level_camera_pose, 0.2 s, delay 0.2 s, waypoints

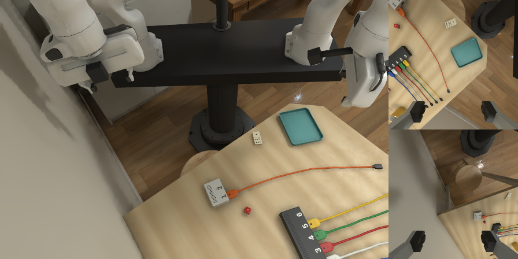R -243 425 425, 9 99 -6, 97 -8 23, 80. L 310 457 395, -6 100 -3, 27 5 96, 80. Camera 722, -8 84 54, 100 9 0
R439606356509599494597492523080 L578614349494600497527505596080

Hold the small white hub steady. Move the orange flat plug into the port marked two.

R441607355 L576615348494600497527505596042
